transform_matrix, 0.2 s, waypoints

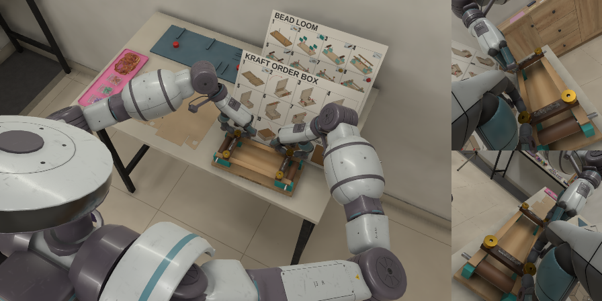R 669 -202 884, 2 0 -100, -12 99 0, 11, tips 24 37 132, 26 82 134, 9 54 82. L 662 -7 883, -1 1 -100, -13 99 1, 10, tips 24 -38 132, 26 -82 135, 9 -54 80. Base. Camera -40 -398 2068, 45 28 -85, 47 -88 -5
right matrix: -0.992 -0.121 0.019 0.669 -0.122 0.993 -0.003 -0.202 -0.018 -0.005 -1.000 0.884; gripper: 0.011; thumb: 0.024 0.037 0.132; index: 0.026 0.082 0.134; middle: 0.009 0.054 0.082
left matrix: -0.992 -0.125 -0.007 0.662 -0.125 0.992 0.011 -0.007 0.006 0.012 -1.000 0.883; gripper: 0.010; thumb: 0.024 -0.038 0.132; index: 0.026 -0.082 0.135; middle: 0.009 -0.054 0.080
base: 0.000 0.000 0.000

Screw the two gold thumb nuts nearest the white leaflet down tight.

right matrix: -0.752 -0.659 0.013 0.669 -0.659 0.752 -0.003 -0.198 -0.008 -0.011 -1.000 0.884; gripper: 0.000; thumb: 0.025 0.044 0.131; index: 0.027 0.075 0.133; middle: 0.009 0.054 0.087
left matrix: -0.751 -0.660 -0.003 0.661 -0.660 0.751 -0.002 -0.006 0.004 0.001 -1.000 0.883; gripper: 0.000; thumb: 0.025 -0.043 0.131; index: 0.027 -0.075 0.133; middle: 0.009 -0.055 0.087
base: -0.001 0.000 0.000
